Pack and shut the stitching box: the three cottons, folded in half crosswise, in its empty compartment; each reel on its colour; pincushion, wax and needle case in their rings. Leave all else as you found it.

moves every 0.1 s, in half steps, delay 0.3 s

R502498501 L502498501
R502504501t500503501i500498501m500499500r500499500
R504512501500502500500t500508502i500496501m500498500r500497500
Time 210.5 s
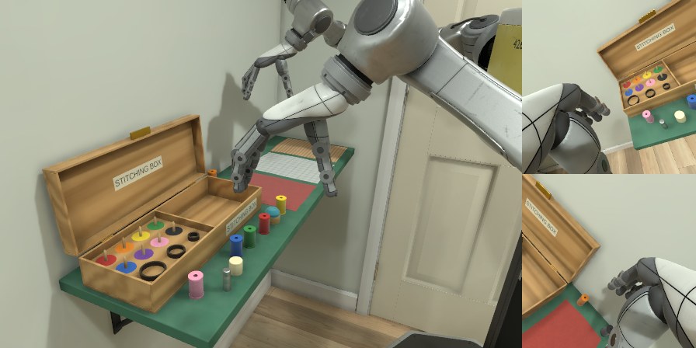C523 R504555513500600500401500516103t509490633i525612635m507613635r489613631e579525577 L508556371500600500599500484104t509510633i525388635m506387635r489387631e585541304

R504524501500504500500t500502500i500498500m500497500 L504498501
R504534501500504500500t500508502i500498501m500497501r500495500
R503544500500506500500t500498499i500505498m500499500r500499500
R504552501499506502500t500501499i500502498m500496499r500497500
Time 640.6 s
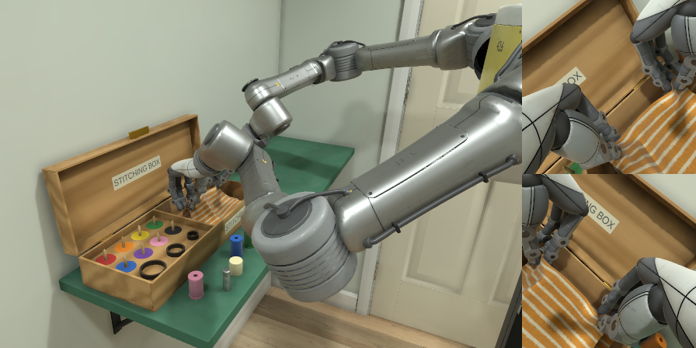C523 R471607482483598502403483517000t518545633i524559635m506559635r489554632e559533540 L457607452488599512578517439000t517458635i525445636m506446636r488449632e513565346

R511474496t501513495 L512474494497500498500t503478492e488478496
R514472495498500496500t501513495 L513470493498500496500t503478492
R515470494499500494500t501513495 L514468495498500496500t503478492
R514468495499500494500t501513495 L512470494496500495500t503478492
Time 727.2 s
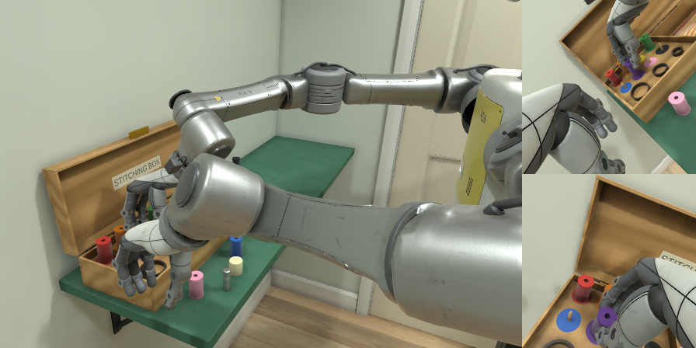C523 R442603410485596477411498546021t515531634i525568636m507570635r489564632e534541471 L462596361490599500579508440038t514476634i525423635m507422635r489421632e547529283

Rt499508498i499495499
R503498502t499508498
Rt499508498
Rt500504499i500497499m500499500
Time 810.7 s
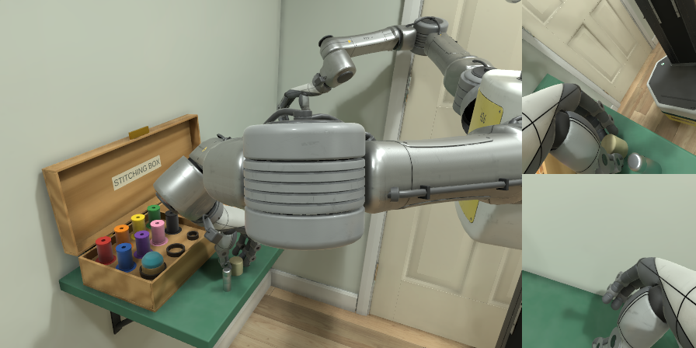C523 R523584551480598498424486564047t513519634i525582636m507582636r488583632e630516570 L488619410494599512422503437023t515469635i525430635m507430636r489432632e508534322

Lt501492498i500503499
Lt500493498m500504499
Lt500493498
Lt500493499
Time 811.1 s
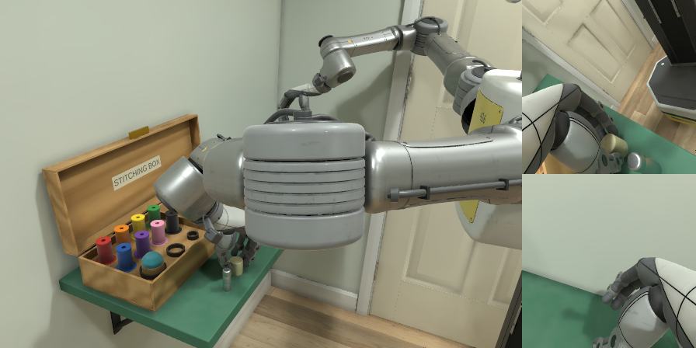C523 R523584551481598498424486564047t513519634i525582636m507582636r488583632e630516570 L488619410494599512422503437022t516468634i524430635m507430635r489435632e508534322

L501496498
L501488498
L503478500
L503464500
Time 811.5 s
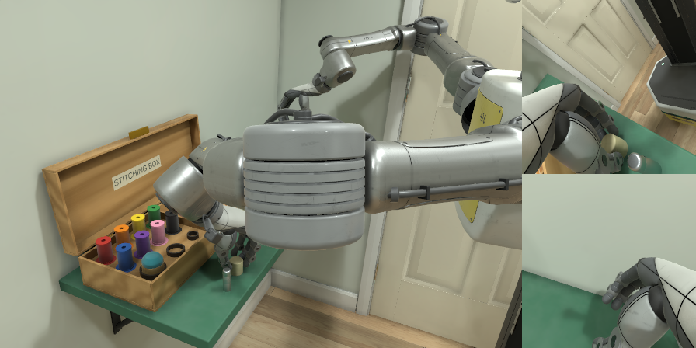C523 R523584551480598498424486564047t513519634i525582636m507582636r488583632e630516570 L488619410494599512422503437022t516468634i525431635m507430635r489435632e508534322

L500452497e504476498
L494442498e503470502
L486436499
L476440499
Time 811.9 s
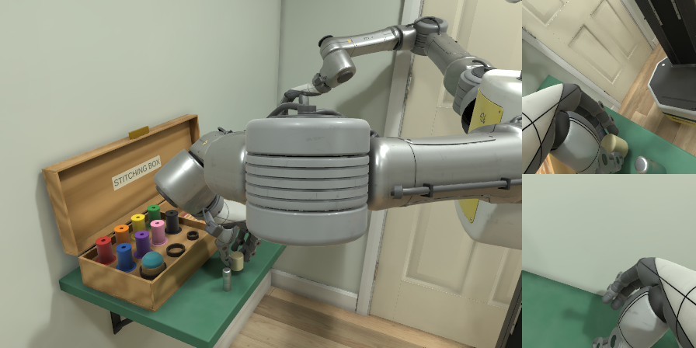C523 R523584551480598498424486564047t513519634i525582636m507582636r488583632e630516570 L488613411494599512422503437022t515468634i525430635m507430636r489435632e509530321

L466448502500498500500t500492498
L453466499500494500500t500491498i499504499
L443482499500488500500t500493498i499503499
L436494499500486500500t500492498e484506528
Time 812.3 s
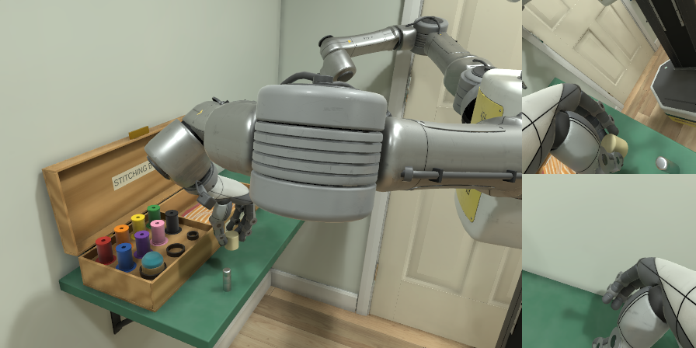C523 R523584551480598498424486564047t513519634i525582636m507582636r488583632e630516570 L483600410493599513422503437022t515468634i525430635m507430636r489435632e510525322

L433500499500486500500t500491498i499504499e483506532
L434504497500488500500t500493498
L440508497499490502500t500491498m500505499
L454516498t500490497i500505499m500505498
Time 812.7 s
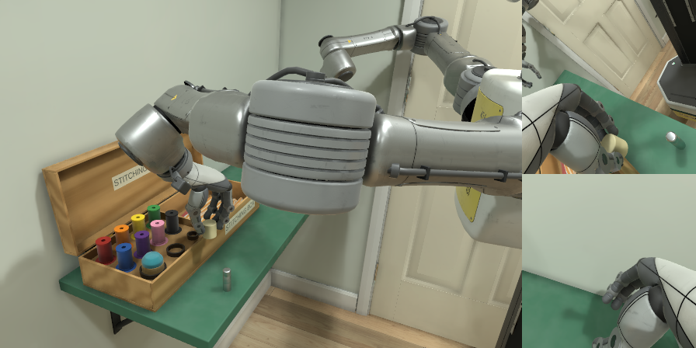C523 R523584551480598498424486564047t513519634i525582636m507582636r488583632e630516570 L471597411493599512428504431021t516468634i525430635m507430636r489435632e507526327

L471524498t500490497
L487522497t500491498i500504499
L496516499t500494498i499503499m500504499
Lt500493498
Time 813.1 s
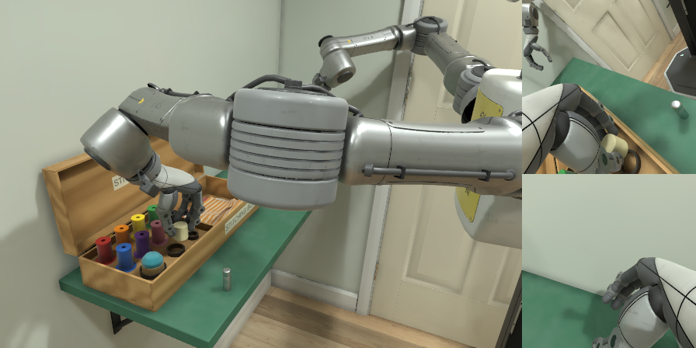C523 R523584551480598498424486564047t513519634i525582636m507582636r488583632e630516570 L459600410493599511432503427021t516468634i525431635m507430636r489435632e504531332

Lt500493498
Lt500493498
Lt500493498
Lt500493498
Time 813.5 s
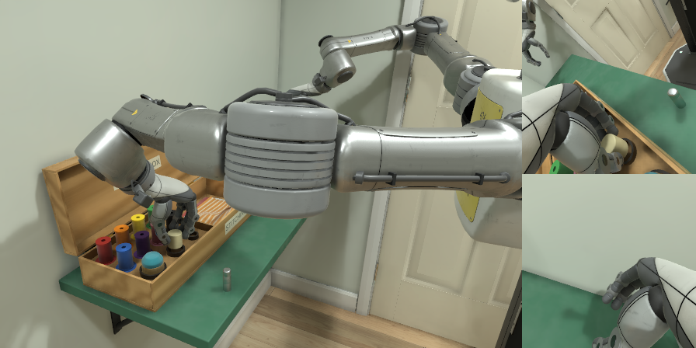C523 R523584551480598498424486564047t513519634i525582636m507582636r488583632e630516570 L457603410492599511432503427022t516468634i525430635m507430636r489435632e503532332

L501502498t500493499
L502504501t500493499
Lt500493499
L501502498t500493498
L501502498t500493498
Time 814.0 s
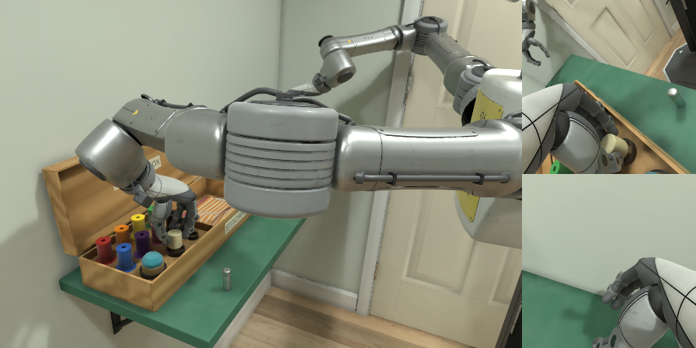C523 R523584551480598498424486564047t513519634i525582636m507582636r488583632e630516570 L457604410492599511432503427022t515468634i525431635m507430636r489435632e503532333

L501504498t500493498
L503504500t500493498
L503504500t500493498
L501504498t499493498
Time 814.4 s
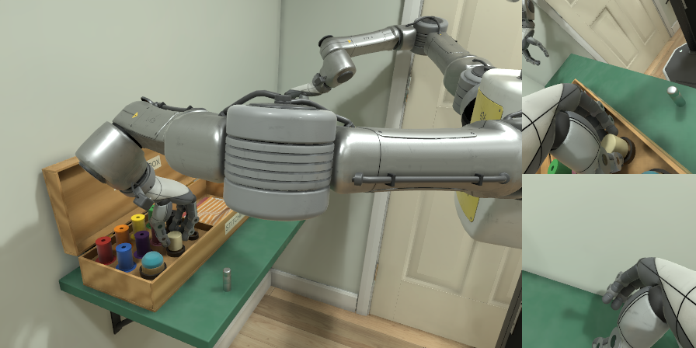C523 R523584551481598498424486564047t513519634i525582636m507582636r488583632e630516570 L457605411492599511432503427022t515468634i525431635m507430636r489435632e503533333

L501504498t499493498
L501504498t499493498
L503504500t499493498e496502509
L504504498t499493499e497500508
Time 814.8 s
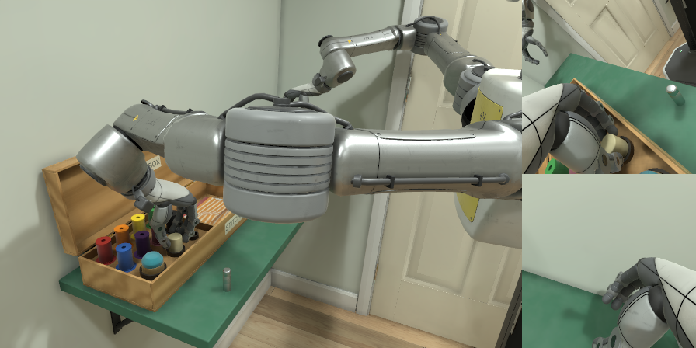C523 R523584551480598498424486564047t513519634i525582636m507582636r488583632e630516570 L457606411492599511432503427022t516468634i525431635m507430636r489435632e503534333

L501502498t499493499
L501502498t499493498
Lt499493498
Lt499493498
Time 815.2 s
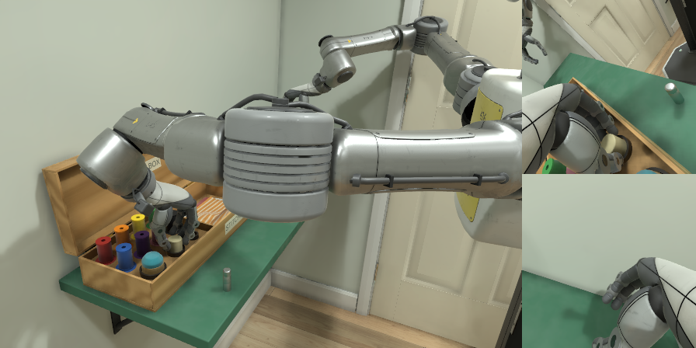C523 R523584551481598498424486564047t513519634i525582636m507582636r488583632e630516570 L457607411492599511432503427022t515468634i525431635m507430636r489435632e503533333

Lt499493499
Lt499494499i500502500m500503499
Lt500498500i500501500m500501500
Lt500500499i500499500m500499500
L501498498t500501500r500499500
Li500499500m500499500r500498500
Lt500501500i500499500m500499500r500498500
hold
Lt499504500i500496500m500496500r500496500
L503498500m500495500r500495500
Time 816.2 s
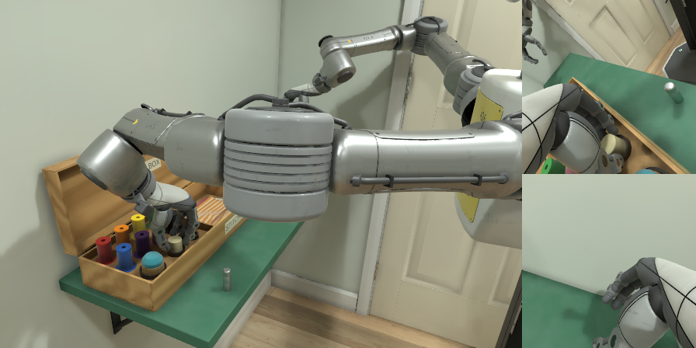C523 R523584551481598498424486564047t513519634i525582636m507582636r488583632e630516570 L457607411492599511432503427025t515470634i525429635m507428636r489433632e503533333

Lm500497500r500492500
Li500499500r500494500
Li500499500
hold
L501496498
